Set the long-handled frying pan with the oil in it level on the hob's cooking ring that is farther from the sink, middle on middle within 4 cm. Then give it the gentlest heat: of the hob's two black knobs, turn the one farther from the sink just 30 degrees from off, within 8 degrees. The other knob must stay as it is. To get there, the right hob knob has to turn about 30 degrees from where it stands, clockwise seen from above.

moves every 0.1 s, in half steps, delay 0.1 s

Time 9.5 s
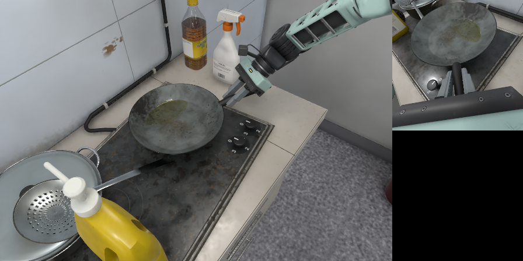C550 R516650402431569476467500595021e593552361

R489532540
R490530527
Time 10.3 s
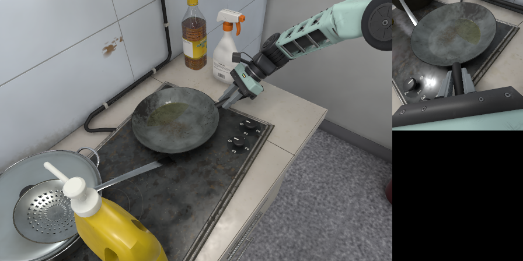C550 R514662410432569477468500595021e590567367

hold
hold
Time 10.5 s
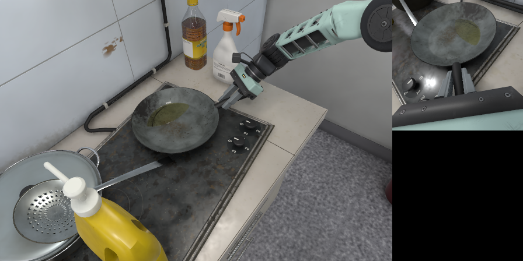C550 R514662410432569477468500595021e590568367

hold
hold
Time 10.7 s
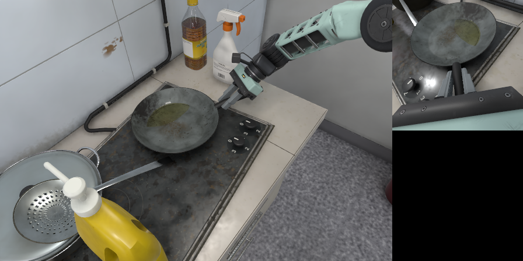C550 R514662410431569477468500595021e590568367

R501500498500500496525
hold
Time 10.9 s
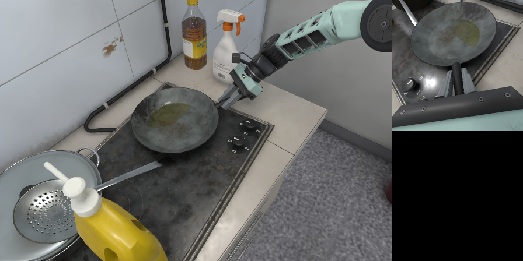C550 R514662410432570477468500595021e590568367

hold
hold
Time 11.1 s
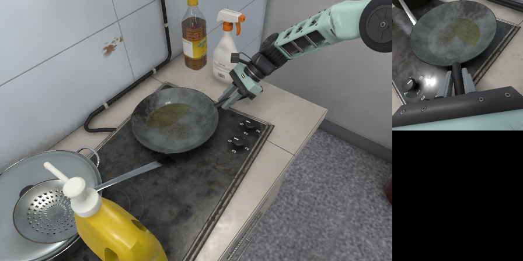C550 R514662410433570477468500595046e589568366

hold
hold
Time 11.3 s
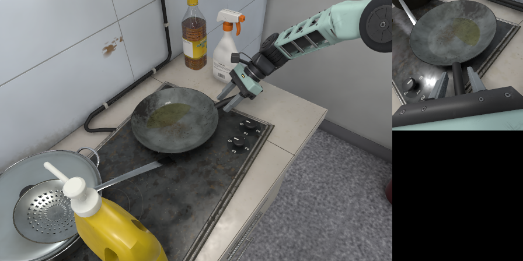C550 R514662410433570477468500595046e589568366

R501492498
R502476497502498497500
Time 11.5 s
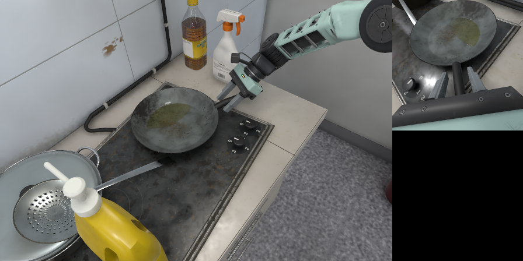C550 R514662410433570477468500595046e589568366

R505456496504494490500
R508434491506490483500
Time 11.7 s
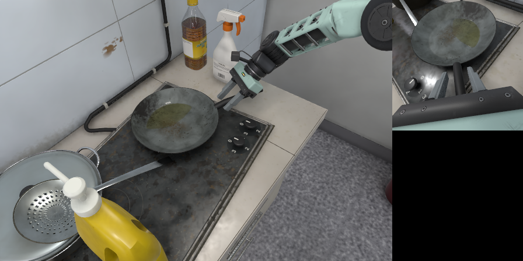C550 R514660410434572477467500595046e589567366

R518430483511486471514
R533442467518482461500
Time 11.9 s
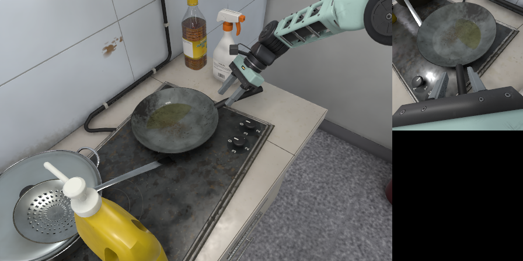C550 R515653409440576477464500593046e588562363

R547468456523478453500
R557486451525476450500
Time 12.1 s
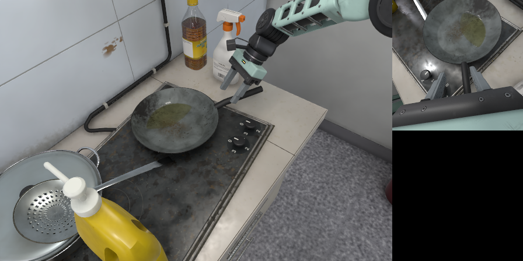C550 R519648405453585478458499591060e584554358

R560504451527476451500
R561520449528476452500
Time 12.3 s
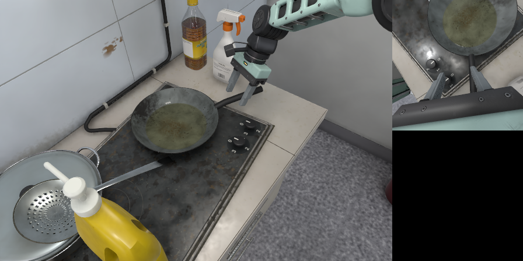C550 R525648401469594483450499587060e580548350

R555542454528478456500e437484427
R543568463523482465500
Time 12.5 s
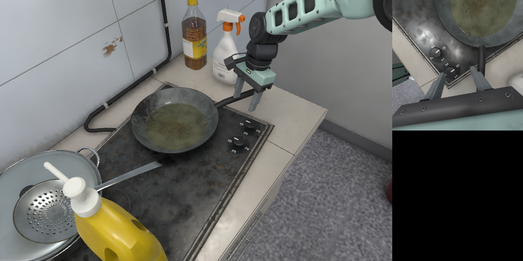C550 R530650396485598491443499582060e575543343

R529584476518488476500
R517580487
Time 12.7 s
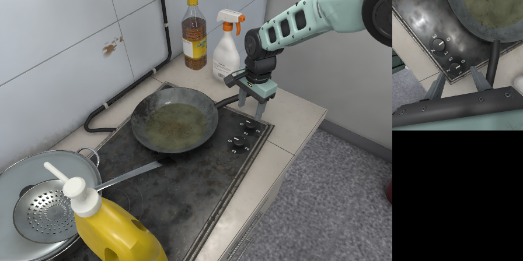C550 R534657393496600497439500579060e569543337

R506560494
R501540498
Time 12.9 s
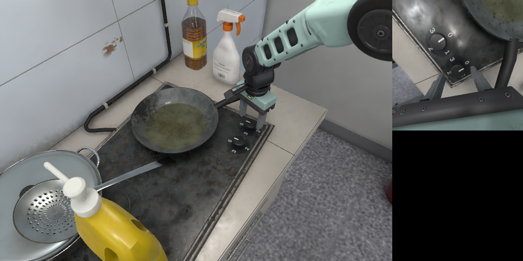C550 R536665392499600500438499578060e566547336

R499522497500498500460
R498508499500498500460
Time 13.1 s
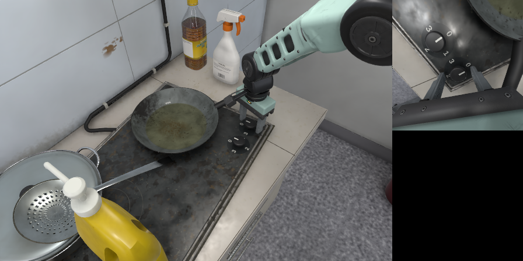C550 R535669392500600500438500578060e564551338

R501502498500500500460
R499498497500500500460
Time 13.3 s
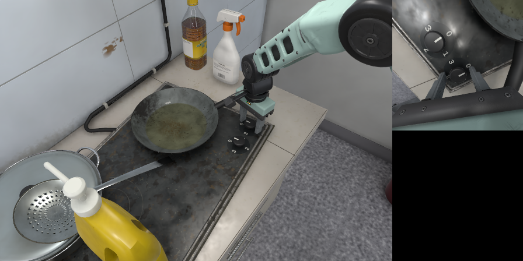C550 R535669392500600500437500578040e564551338

R502498497500500500490
R502498497500500500490
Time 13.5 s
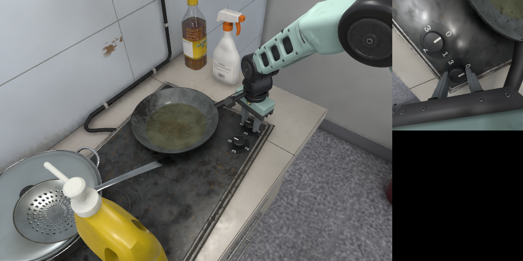C550 R535670393500600500437500578038e564551338

R502498497500500500490
hold
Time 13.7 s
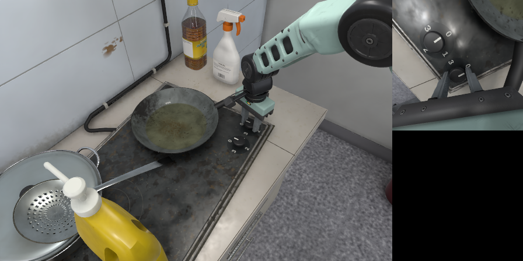C550 R535670393500600500437500578038e564551338

hold
hold
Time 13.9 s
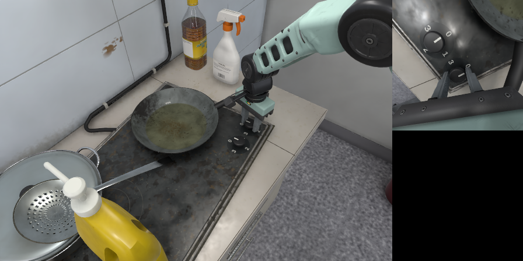C550 R535670393500600500437500578038e564551338

hold
R502498497500512500500
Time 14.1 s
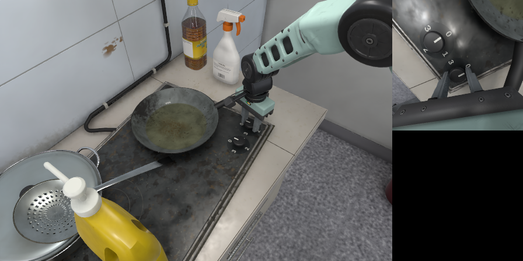C550 R535670393500600500437500578038e564551338

R501498498500524500500
R501498498500536500500
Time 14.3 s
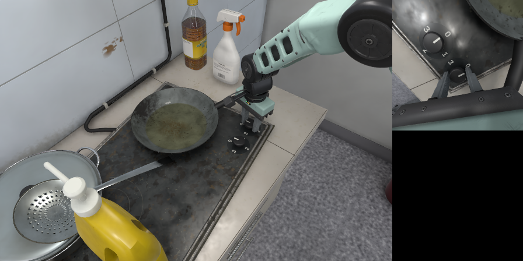C550 R535670393500600500441500581038e564551338

R501498498500540500500
R501498498500542500500
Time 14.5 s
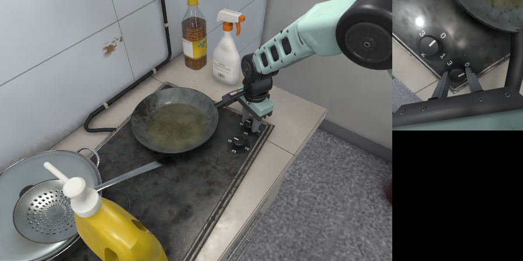C550 R535670393499600500455500589038e563552337

R501498498500542500500
R501498498500538500500
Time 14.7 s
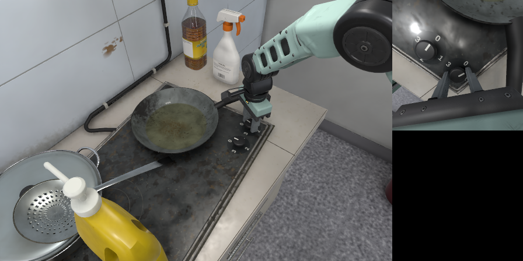C550 R535670393499600500468500595038e562552336

R500498500500532500500
R500498500498522499500
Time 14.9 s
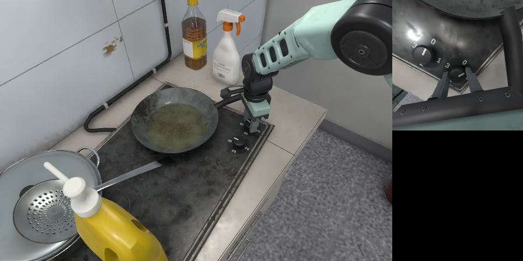C550 R535670393499600500477500597038e561552336

R500498500498512499500
hold
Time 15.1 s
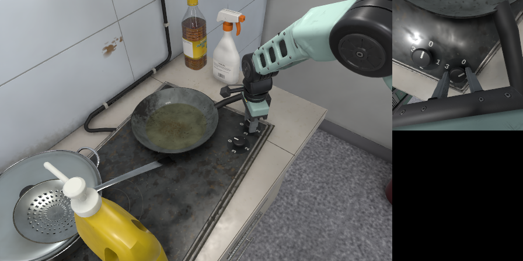C550 R535670393499600500484500599038e561553335

R501498498500502500500
hold
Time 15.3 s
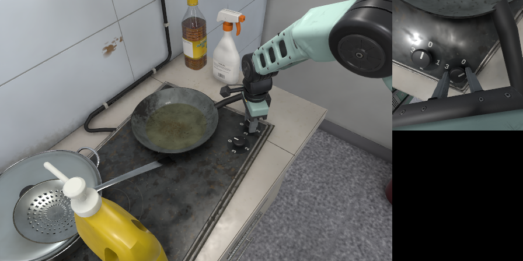C550 R535670393500600500485500599038e561553335

hold
hold
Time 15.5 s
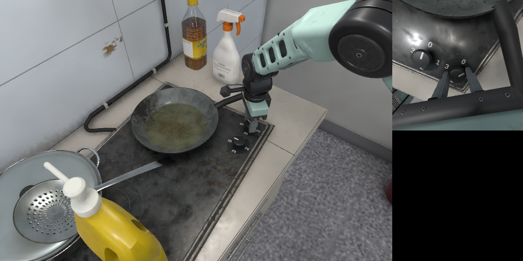C550 R535670393499600500485500599038e560553335

hold
hold
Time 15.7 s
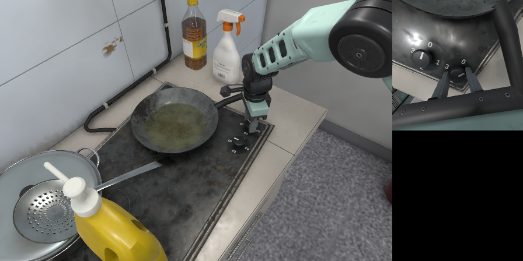C550 R535670393499600500485500599038e560553335

R503498499
hold
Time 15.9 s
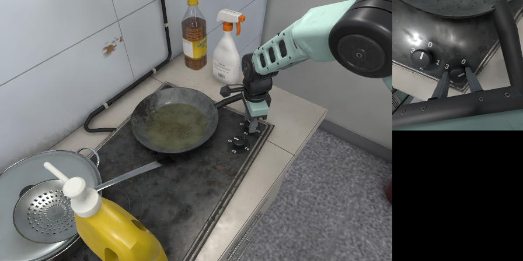C550 R535670393499600500485500599038e560553335

hold
R503498499500500500526
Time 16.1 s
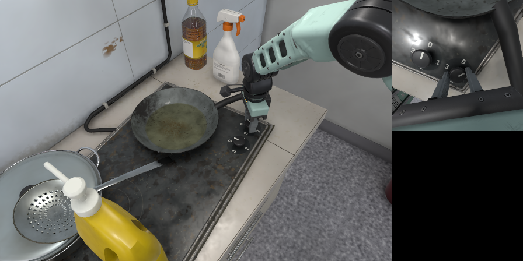C550 R535670393499600500485500599038e561553335

hold
hold
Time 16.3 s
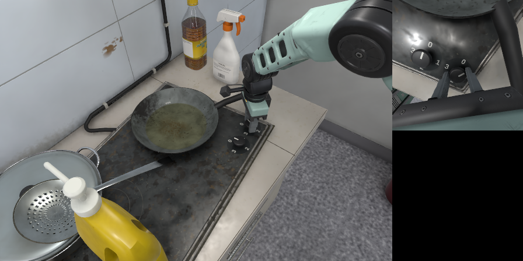C550 R535670393499600500485500599038e561553335

hold
hold
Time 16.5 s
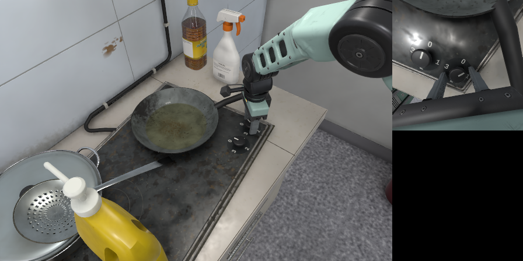C550 R536670393500600500485500599064e561553335

hold
R499490497
